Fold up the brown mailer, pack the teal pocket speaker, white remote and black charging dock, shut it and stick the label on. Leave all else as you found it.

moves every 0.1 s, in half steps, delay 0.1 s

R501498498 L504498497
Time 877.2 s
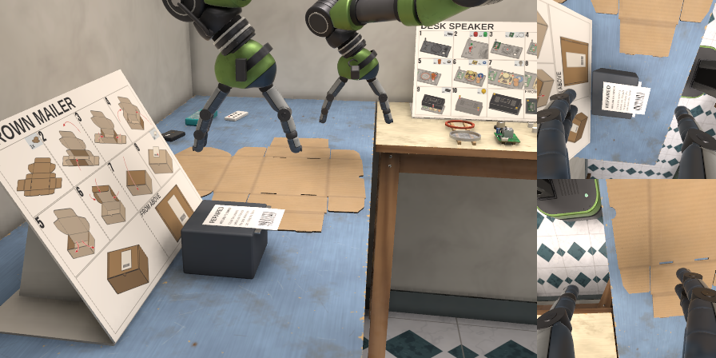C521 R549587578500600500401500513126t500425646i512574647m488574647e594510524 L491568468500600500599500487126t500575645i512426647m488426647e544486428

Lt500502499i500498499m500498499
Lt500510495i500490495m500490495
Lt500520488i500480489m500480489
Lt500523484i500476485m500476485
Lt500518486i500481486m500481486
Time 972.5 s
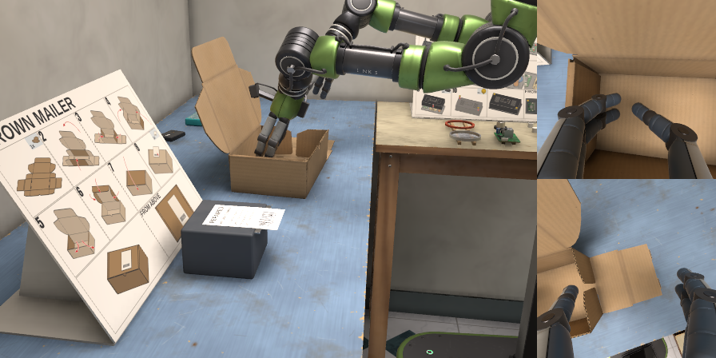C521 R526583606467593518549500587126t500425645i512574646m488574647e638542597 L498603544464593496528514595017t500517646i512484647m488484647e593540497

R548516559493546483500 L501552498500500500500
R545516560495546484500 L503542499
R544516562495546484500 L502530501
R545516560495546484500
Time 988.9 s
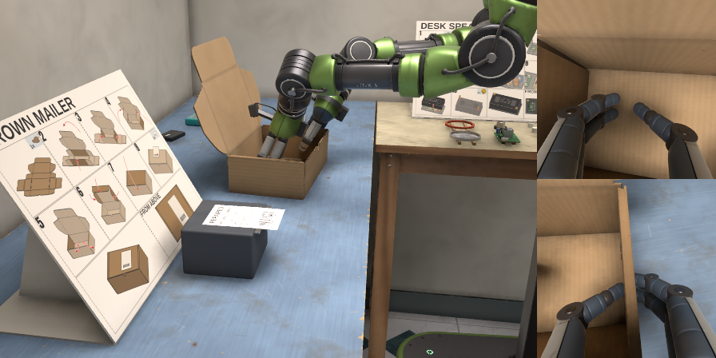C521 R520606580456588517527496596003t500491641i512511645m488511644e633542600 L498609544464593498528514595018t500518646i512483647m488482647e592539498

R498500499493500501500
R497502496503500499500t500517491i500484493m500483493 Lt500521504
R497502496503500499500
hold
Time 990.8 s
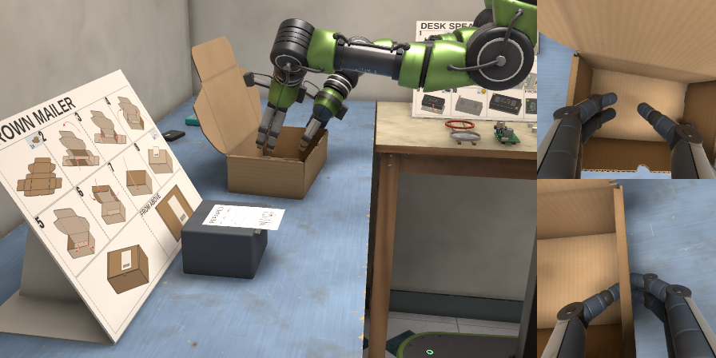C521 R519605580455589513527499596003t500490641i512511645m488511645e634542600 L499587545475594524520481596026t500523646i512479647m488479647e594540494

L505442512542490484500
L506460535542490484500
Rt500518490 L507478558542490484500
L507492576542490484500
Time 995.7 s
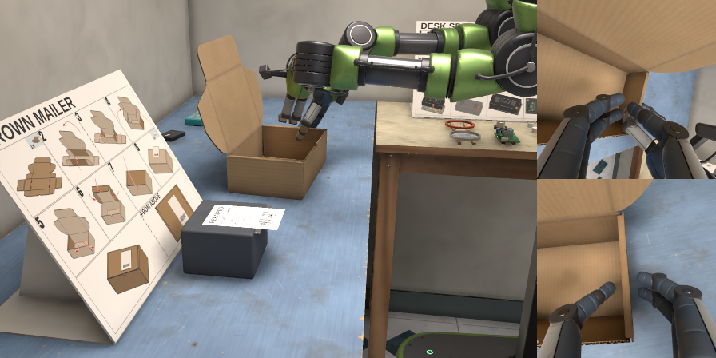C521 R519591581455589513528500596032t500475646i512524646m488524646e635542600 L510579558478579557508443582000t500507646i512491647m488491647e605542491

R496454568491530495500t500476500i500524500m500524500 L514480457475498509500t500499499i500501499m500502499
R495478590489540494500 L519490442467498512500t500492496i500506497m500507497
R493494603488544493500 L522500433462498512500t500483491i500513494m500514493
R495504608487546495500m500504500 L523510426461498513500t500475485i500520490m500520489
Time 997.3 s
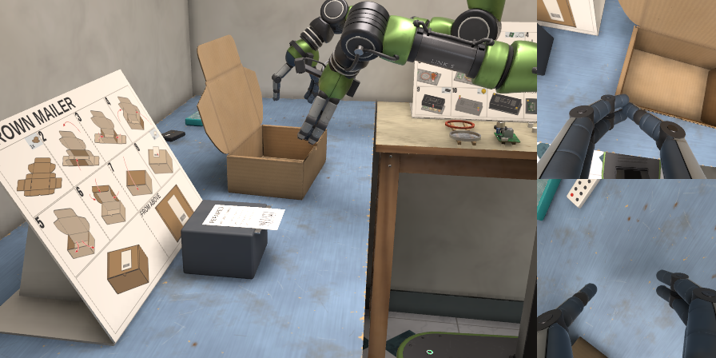C521 R515590648483597515595511531080t500451646i512548646m488548647e617542604 L519582524458591505511500599000t500503644i512495646m488495646e624542487

R494506610488546493500
R493504612489544494500
R493504612489544494500
R493504612489544494500
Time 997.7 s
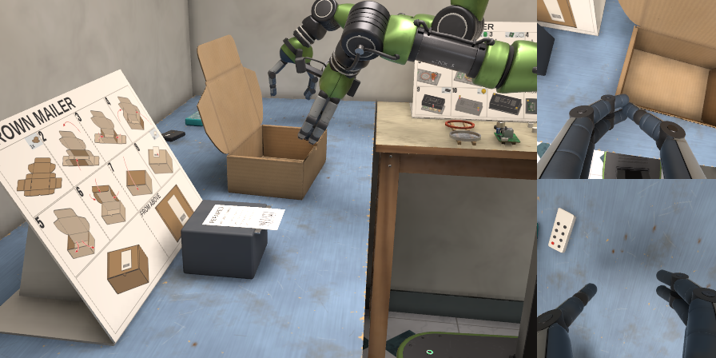C521 R514591666490599511599509505080t500451646i512548646m488548647e608540611 L519582524458591505511500599000t500503644i512495646m488495646e624542487

R494506610488546493500
R495506611488546493500
R494504610488546493500
R494504610489544494500 Li500501500
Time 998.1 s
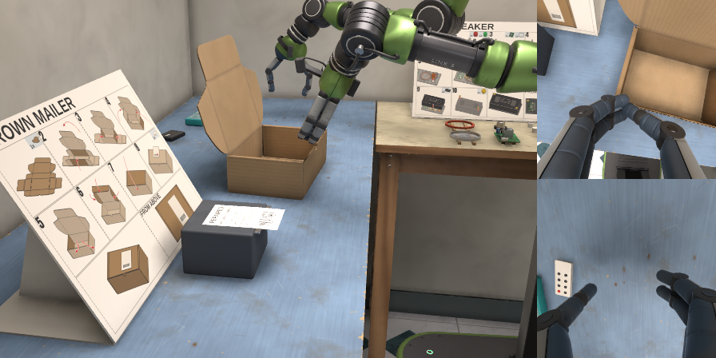C521 R513593685496600505598505479080t500451646i512548646m488548647e599536622 L518582525458591505511500599000t500503644i512495646m488495646e624542487

R496504602489540494500
R496502584491534495500
R498500558495524497500
R499498531
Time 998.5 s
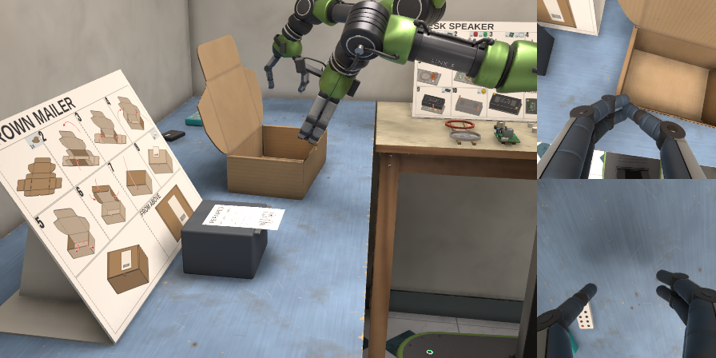C521 R512594698500600500592500461080t500451646i512548646m488548647e591529633 L518582525458591505511500599000t500503644i512495646m488495646e624542487

R501498512
Lm500501500
hold
hold
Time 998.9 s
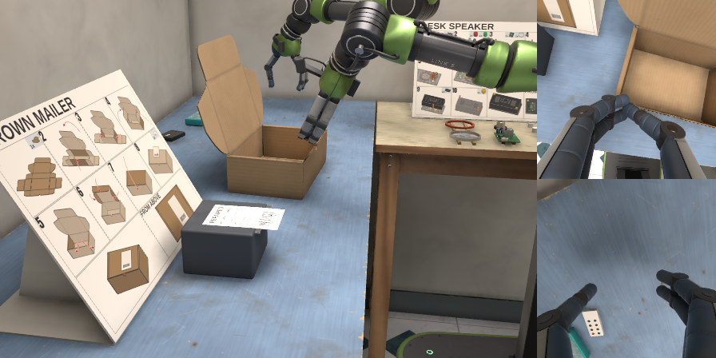C521 R512594701500600500590500457080t500451646i512548646m488548647e590528634 L519582525458591505511500599000t500503644i512495646m488495646e624542487

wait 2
R504496497
R505494496
Lt500499500
hold
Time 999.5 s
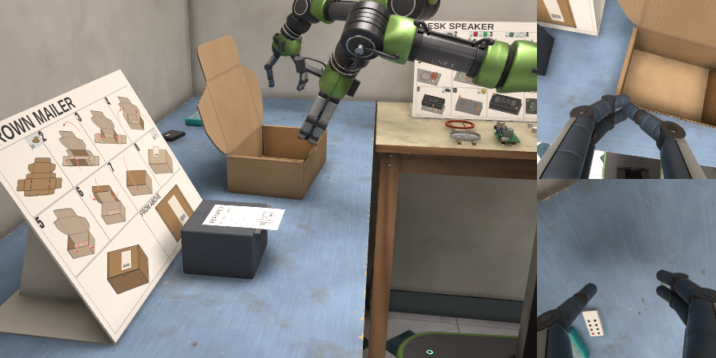C521 R513593701500600500590500457080t500451646i512548646m488548647e590529634 L519582525458591505511500599000t500503644i512495646m488495646e624542487

hold
hold
B505502502
B515507506
B527512511
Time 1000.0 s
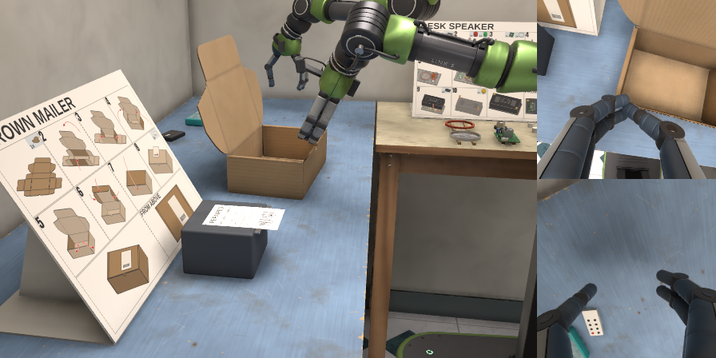C521 R510593700499600500591500458080t500451646i512548646m488548647e587529632 L517581523457590504510500599000t500503644i512495646m488495646e622542486

B538517516
B546521520
B550524522
B551524522
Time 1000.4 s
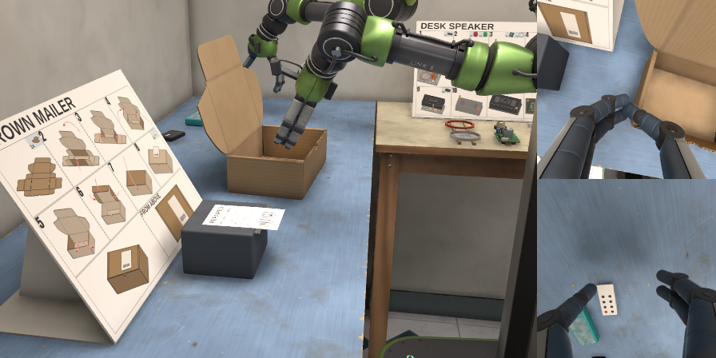C521 R481593685500600500593500463080t500451646i512548646m488548647e563529622 L498582509458591502504500600000t500503644i512495646m488495646e606542479

B549523521
B543520519
B534516515
B523510510
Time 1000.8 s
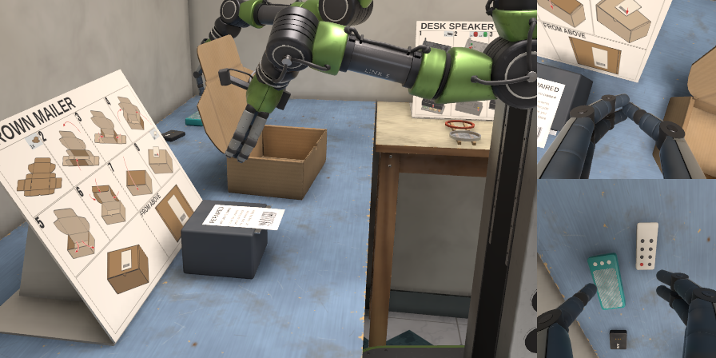C521 R456593670500600500595500468080t500451646i512548646m488548647e540529611 L482582496458591500499500600000t500503644i512495646m488495646e591542470

B511505505
hold
hold
hold
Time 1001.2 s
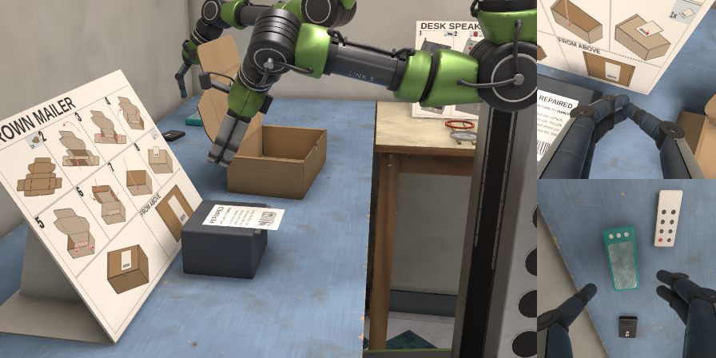C521 R450593667500600500595500469080t500451646i512548646m488548647e537529609 L479582492458591499498500600000t500503644i512495646m488495646e589542469

hold
hold
R496498495500500500500
hold
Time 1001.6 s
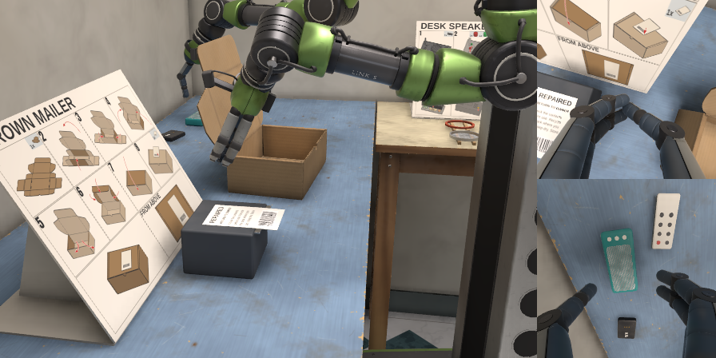C521 R450593667500600500595500469080t500451646i512548646m488548647e536528610 L478582492458591499498500600000t500503644i512495646m488495646e588542469

hold
hold
hold
hold
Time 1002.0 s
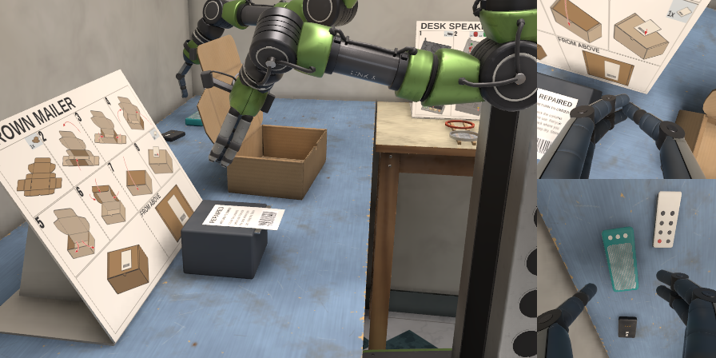C521 R451593667500600500595500469080t500451646i512548646m488548647e536529610 L479582493458591499498500600000t500503644i512495646m488495646e588542469

R501498498
R501498498
R500506500
R498516504500498500500
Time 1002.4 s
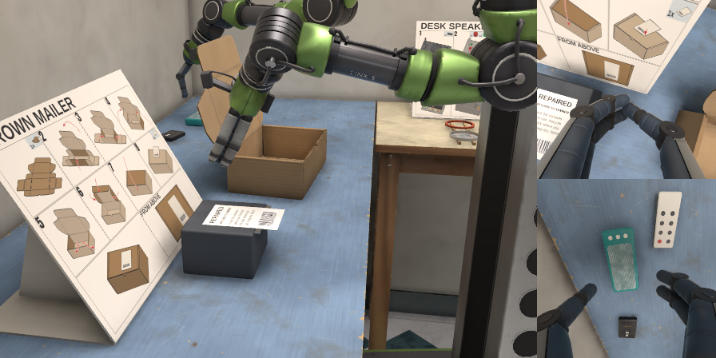C521 R450593667500600500595500469080t500451646i512548646m488548647e536528610 L478582493458591499498500600000t500503644i512495646m488495646e588542469

R494532506500496500500
R491546509502494501500
R493556505502494501500
R496560503
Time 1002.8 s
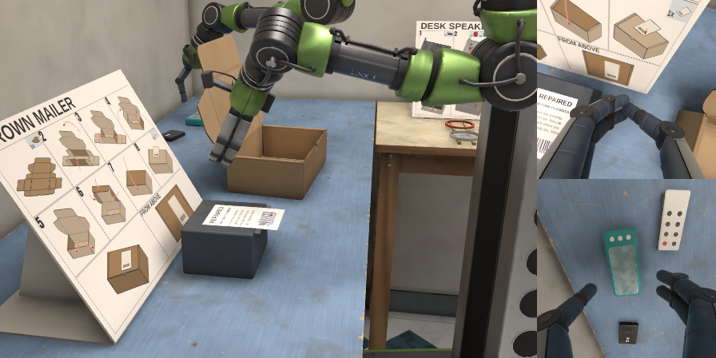C521 R449599668500600500596500471080t500451646i512548646m488548647e533526612 L479582493458591499498500600000t500503644i512495646m488495646e588542469

R500554500
R503544499
R503530499
R503520499
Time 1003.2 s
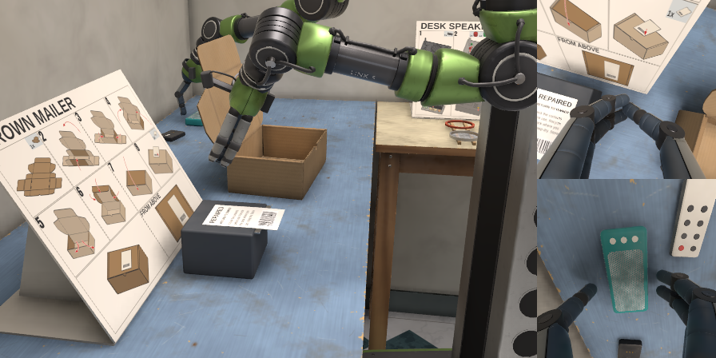C521 R448608668500600500596500472080t500451646i512548646m488548647e531524614 L479582493458591499498500600000t500503644i512495646m488495646e588542469

R501512498
hold
hold
hold
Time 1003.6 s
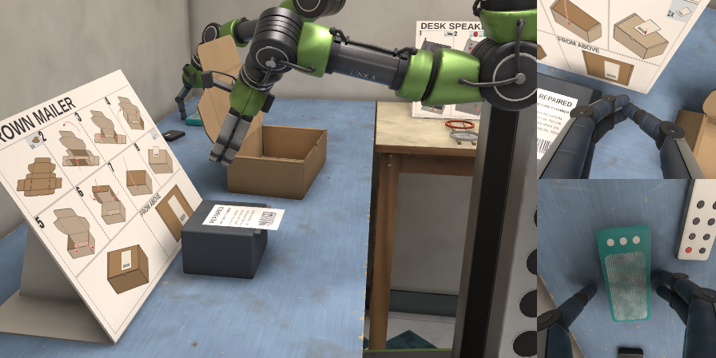C521 R448610668500600500596500472080t500451646i512548646m488548646e530523615 L479582493458591499498500600000t500503644i512495646m488495646e588542469

Rt500502500i500497500m500497500
Rt500505500i500494500m500495500
hold
Rt500505500i500495500m500495500
Rt500505500i500495500m500495500
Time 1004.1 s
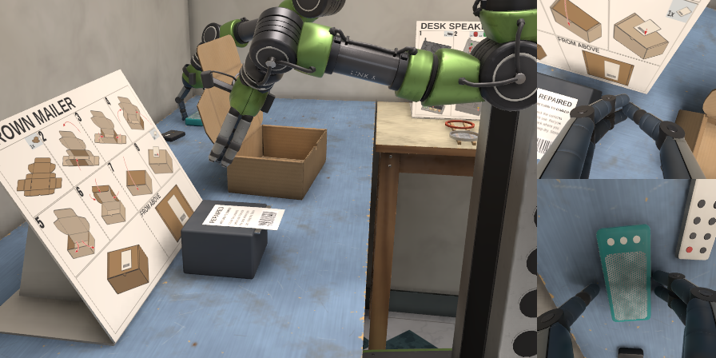C521 R448610668500600500596500472069t500457646i512542646m488544646e530523615 L479582493458591499498500600000t500503644i512495646m488495646e588542469

Rt500505500i500495500m500495500
Rt500505500i500495500m500495500
Rt500505500i500495500m500495500
Rt500505500i500495500m500495500
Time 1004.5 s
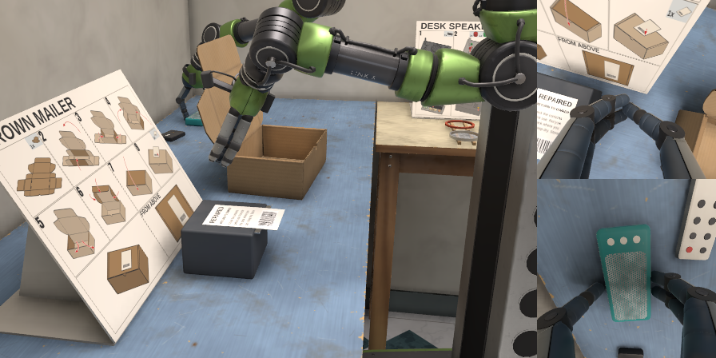C521 R448610668500600500596500472060t500462646i512538646m488540646e530523615 L479582493458591499498500600000t500503644i512495646m488495646e588542469

Rt500505500i500501500m500495500
Rt500505500i500501500m500495500
Rt500501500m500495500
Rt500503499i500497500m500498500
Rt500515496i500488498m500488498
Rt500526492i500479496m500480496
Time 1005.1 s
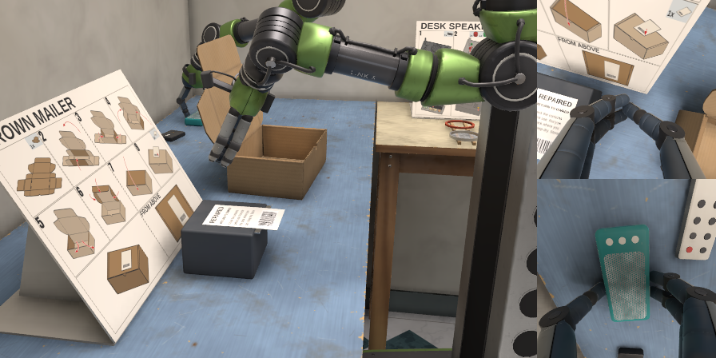C521 R448610668500600500596500472052t500467645i512536646m488536646e530523615 L479582493458591499498500600000t500503644i512495646m488495646e588542469

Rt500530489i500476494m500475494
Rt500528490
Rt500528490i500475494m500474494
hold
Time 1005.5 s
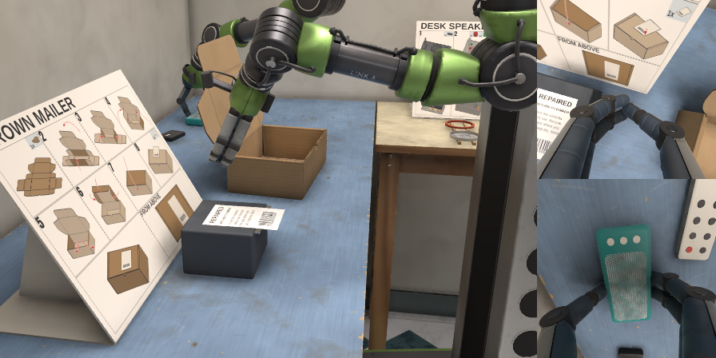C521 R448610668500600500596500472050t500469644i512536646m488536646e530523615 L479582493458591499498500600000t500503644i512495646m488495646e588542469

hold
R501474498
R503450495
R510416485
R521394468
R535386446
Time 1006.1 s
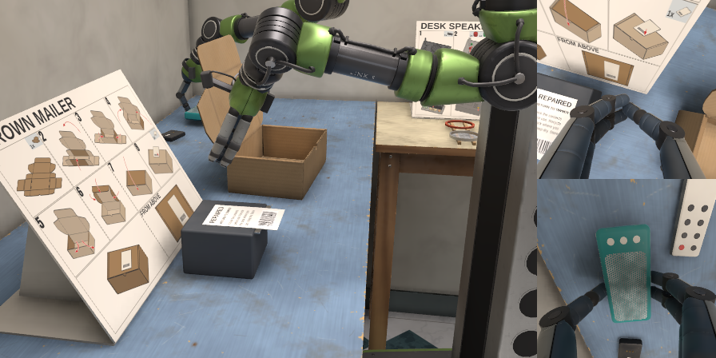C521 R449602667499600500596501472049t500469644i512536646m488535646e535528611 L478582493458591499498500600000t500503644i512495646m488495646e588542469

R547390428
R554398416
R557402410
R558404408
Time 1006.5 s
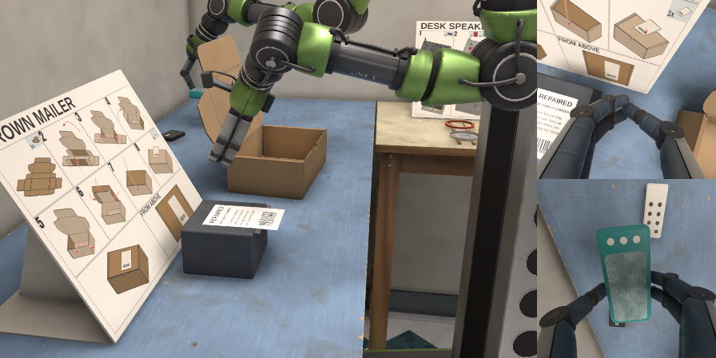C521 R457583654499600501596501472049t500469644i512535646m488535646e546535601 L479582493458591499498500600000t500503644i512495646m488495646e588542469

R558404408499498497500
R558404408499488497500
R558404408499476497500
R561408408498464499500
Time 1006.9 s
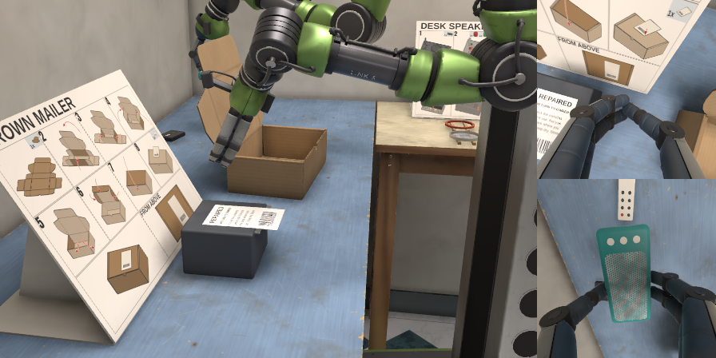C521 R465570642499600501597501475049t500469644i512535646m488535646e554539593 L479582493458591499498500600000t500503644i512495646m488495646e588542469

R562414404498456499500
R569428401498450499500
R573440394498446499500
R579458390499446497500
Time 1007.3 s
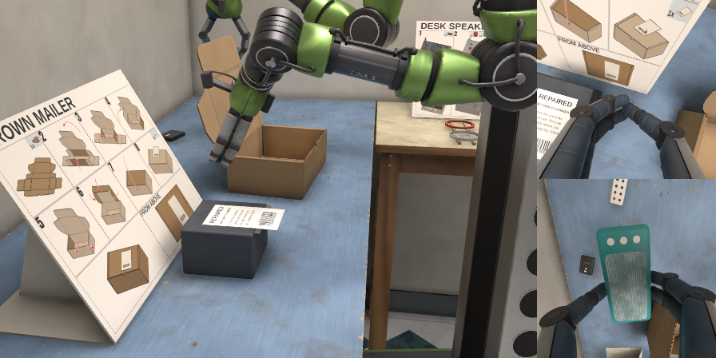C521 R474556626499600501600501499049t500469644i512535646m488535646e561541588 L479582493458591499498500600000t500503644i512495646m488495646e588542469

R583472388499446497500
R585484387498446499500
R587490388498446499500
R587492388498446499500
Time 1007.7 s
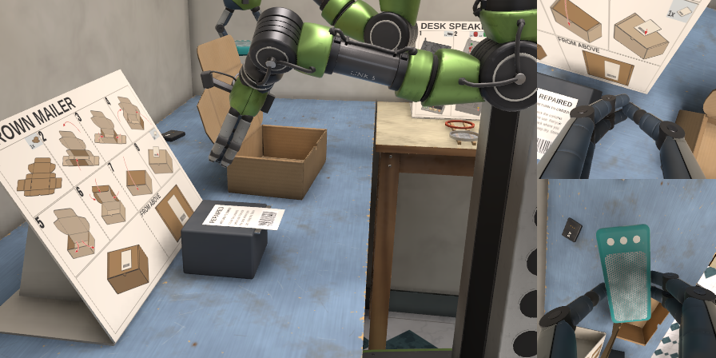C521 R487552608499600501596500529049t500469644i512535646m488535646e573542581 L479582492458591499498500600000t500503644i512495646m488495646e588542469

R585494387498446499500
R580500384498446499500
R573508380498446499500
R559524377498446499500
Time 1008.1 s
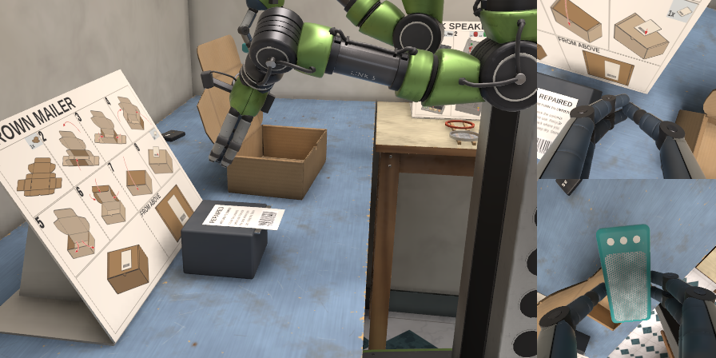C521 R502552587499600501581500559049t500469644i512535646m488535646e586542577 L479582492458591499498500600000t500503644i512495646m488495646e588542469

R542538375498446499500
R523554376498448499500
R509566378498448499500
R499574379498448499500
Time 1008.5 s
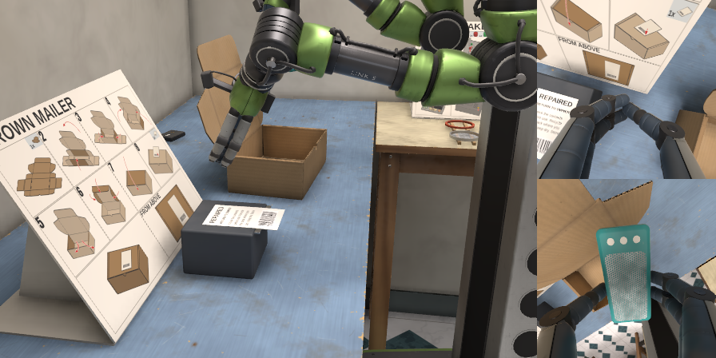C521 R507559567500600501560499580049t500469644i512535646m488535646e595541580 L479582492458591499498500600000t500503644i512495646m488495646e588542469

R495578382497446501500
R494586388497448501500
R495592402497454501500
R498590431497468501500t500527491m500474493
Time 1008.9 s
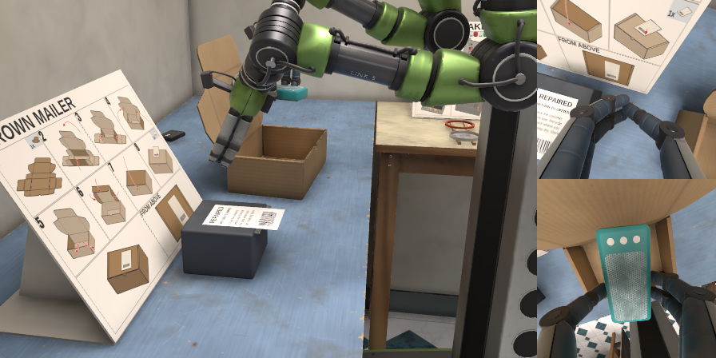C521 R505571551500600501538499592049t500469644i512535646m488535646e592541584 L479582492458591499498500600000t500503644i512495646m488495646e588542469

R500578462497482501500
R500552484
hold
hold
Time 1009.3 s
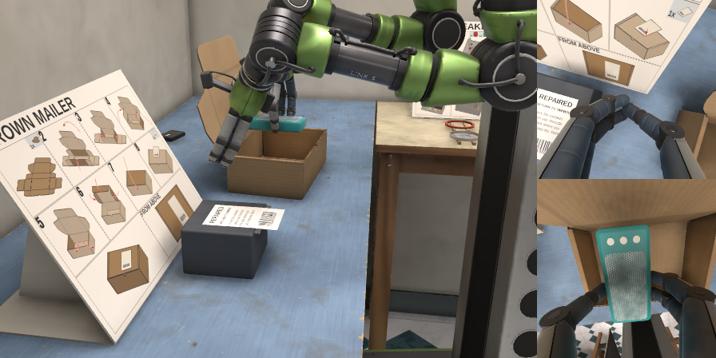C521 R505582544500600500528500596049t500469644i512535646m488535646e592541584 L479582492458591499498500600000t500503644i512495646m488495646e588542469

hold
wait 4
R504500502
hold
hold
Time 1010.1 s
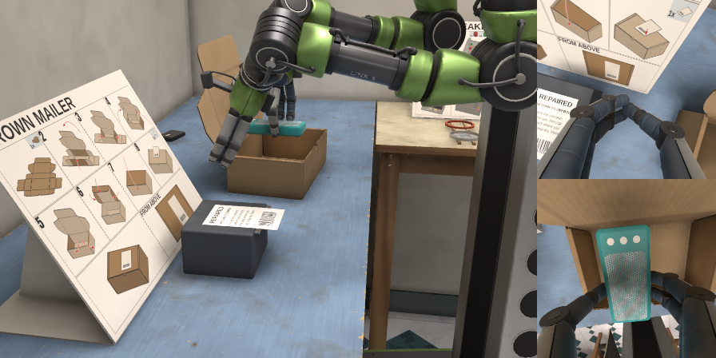C521 R505583544500600500528500596049t500469644i512535646m488535646e592541584 L479582492458591499498500600000t500503644i512495646m488495646e588542469

hold
R504514497
R505534496
R505562496
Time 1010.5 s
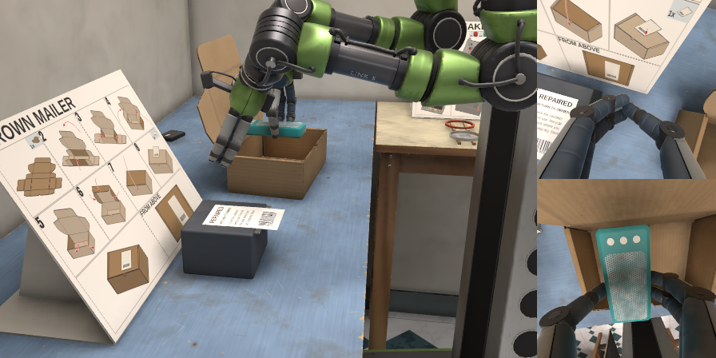C521 R505587544500600500528500596049t500469644i512535646m488535646e592541585 L479582492458591499498500600000t500503644i512495646m488495646e588542469

R504584497
R503598499
R503600499
R503582499
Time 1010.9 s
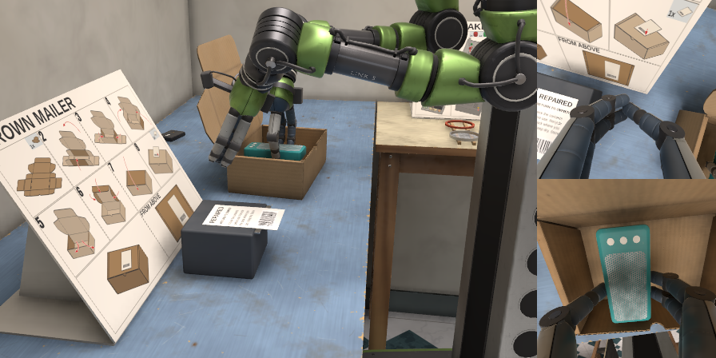C521 R505600544500600500528500596049t500469644i512535646m488535646e593541585 L479582492458591499498500600000t500503644i512495646m488495646e588542469

R503560499
R504538502
R502524501t500521495i500480496m500480496
R502514501t500507499i500493499m500493499
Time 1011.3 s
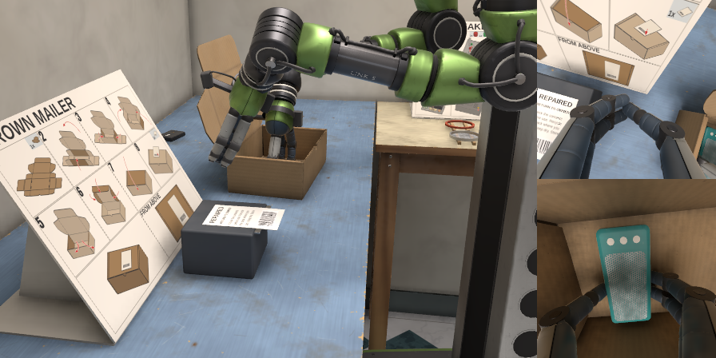C521 R505609544500600500528500596050t500469644i512535646m488535646e592541585 L479582492458591499498500600000t500503644i512495646m488495646e588542469

Rt500499500i500501500m500501500
Rt500499500i500502500m500502500
Rt500498499i500504500m500504500
Rt500497499i500504500m500504500
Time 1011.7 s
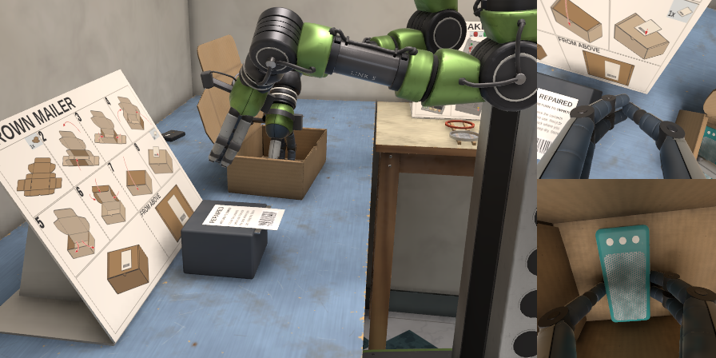C521 R505610544500600500528500596055t500465644i512538646m488538646e592541585 L479582492458591499498500600000t500503644i512495646m488495646e588542469

Rt500489500i500509500m500509500
Rt500490501i500510500m500510500
Rt500493501i500509500m500510500
Ri500506500
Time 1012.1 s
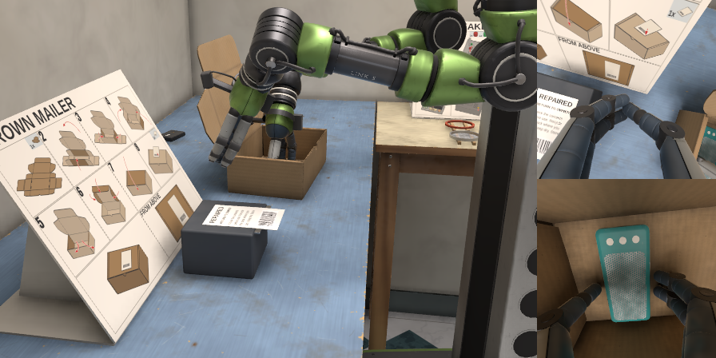C521 R505610544500600500528500596073t500456645i512546646m488546646e592541585 L479582492458591499498500600000t500503644i512495646m488495646e588542469

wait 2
Ri500501501m500500501
Ri500500501
Ri500499501m500499501
Rm500498500
Ri500498500m500497500
R503492499m500497500
R503476499i500497500
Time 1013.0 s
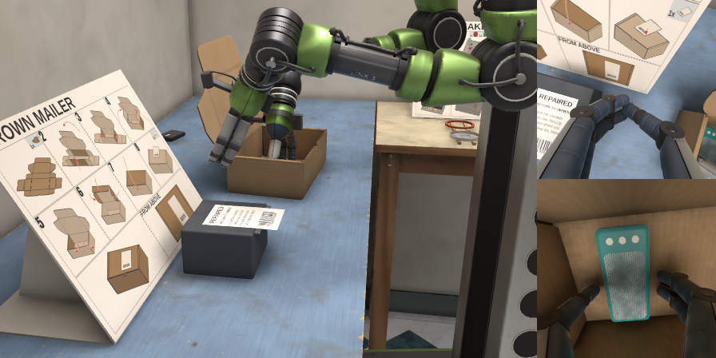C521 R505610544500600500528500596075t500455645i512548647m488547647e592541585 L479582492458591499498500600000t500503644i512495646m488495646e588542469

R503450499i500497500m500497500
R500426500i500497500m500497500
R502408501
R502400501
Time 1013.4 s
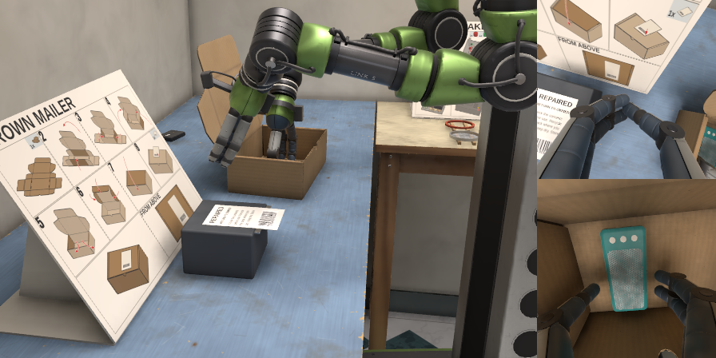C521 R505602544500600500528500596072t500455645i512545647m488544647e593541585 L479582492458591499498500600000t500503644i512495646m488495646e588542469

R500394513t500505501i500495500m500495500
R496392534
R492396562500506500500t500501500i500500499m500500499
R490402583501512498500t500507499i500495499m500495499
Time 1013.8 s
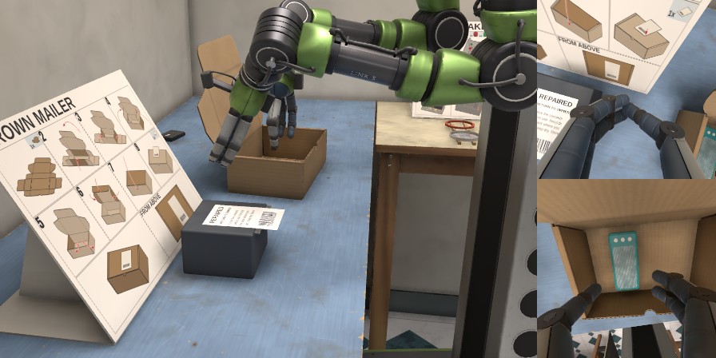C521 R505584547499600499528501596064t500459646i512541647m488540647e593541584 L479582492458591499498500600000t500503644i512495646m488495646e588542469

R489410594501524498500t500501500i500499500m500499500
R487416597503534499500t500506499i500495500m500495500
R487418597502542501500t500498500i500500501m500500501
R487420597502546501500m500501500
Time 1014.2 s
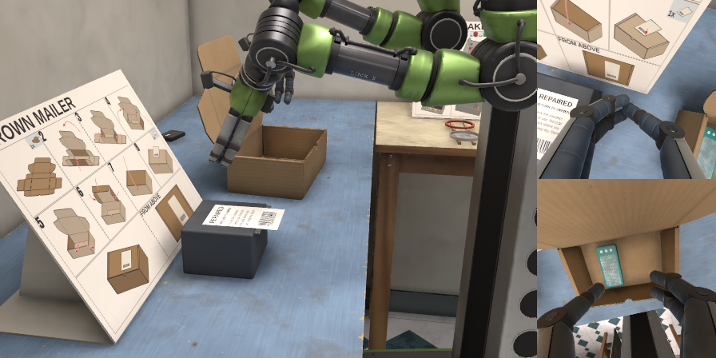C521 R502568563500600499543501590057t500463645i512538647m488537646e592541580 L479582492458591499498500600000t500503644i512495646m488495646e588542469

R488420600501548498500i500501500
R488424603501550498500
R488434607501550498500
R490448612503550499500
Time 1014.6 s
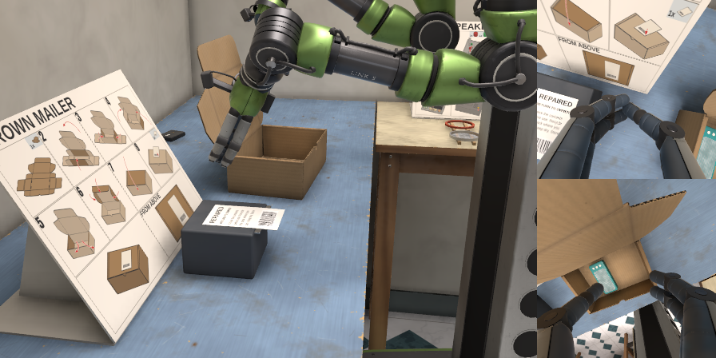C521 R501557578500600499563501577061t500460645i512538647m488539646e586542578 L479582492458591499498500600000t500503644i512495646m488495646e588542469

R493466619503548499500
R498484623503548499500
R500498627502548501500
R502510628502550501500
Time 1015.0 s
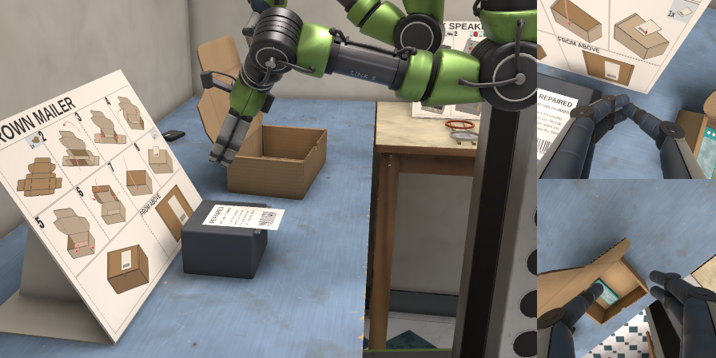C521 R499552597500600499582500557061t500460645i512539647m488539646e580542578 L479582492458591499498500600000t500503644i512495646m488495646e588542469

R503516626502550501500
R503520626503550499500
R503522626503548499500
R503522626503548499500
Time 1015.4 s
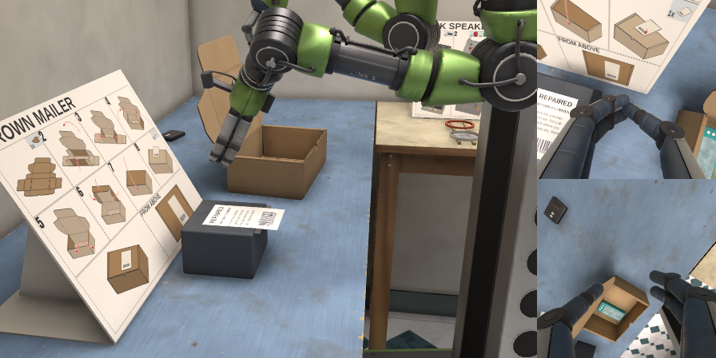C521 R500554617500600499595501533061t500460645i512539647m488539646e576543580 L479582492458591499498500600000t500503644i512495646m488495646e588542469

R503522626502548501500
R500522627502550501500
R495526624502550501500
R487532622503548499500
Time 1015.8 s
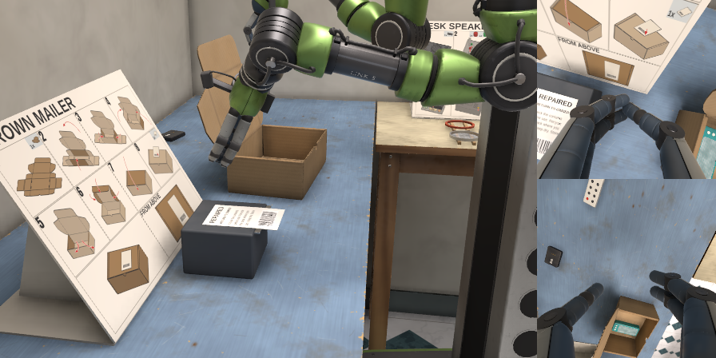C521 R500558638500600499600500506061t500460645i512539647m488539646e570542585 L479582492458591499498500600000t500503644i512495646m488495646e588542469

R475540616503548499500
R461548608503548499500
R446556598502548501500
R435562588502546501500
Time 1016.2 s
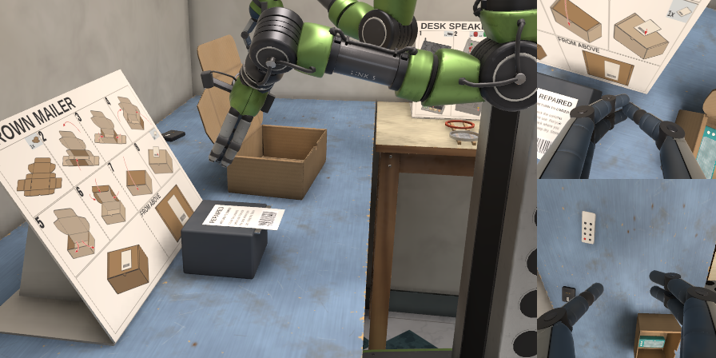C521 R496564656500600499598500479061t500460645i512539647m488539646e564541594 L479582493458591499498500600000t500503644i512495646m488495646e588542469

R425568582502538501500
R419572579504524500500
R421580576
R430590567
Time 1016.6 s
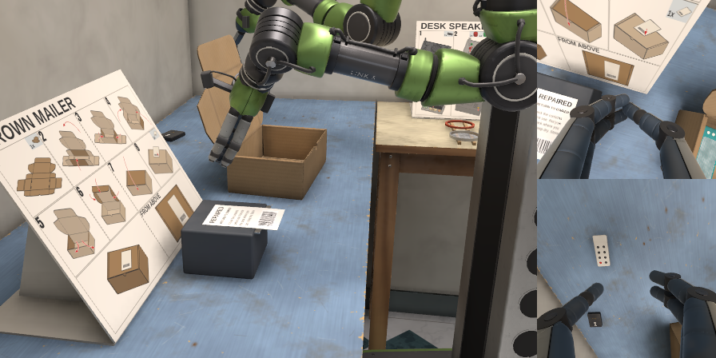C521 R484575670501600499592499460062t500460645i512539647m488539646e555538602 L479582493458591499498500600000t500503644i512495646m488495646e588542469

R446592550
R467586528
R485566510
R496540500
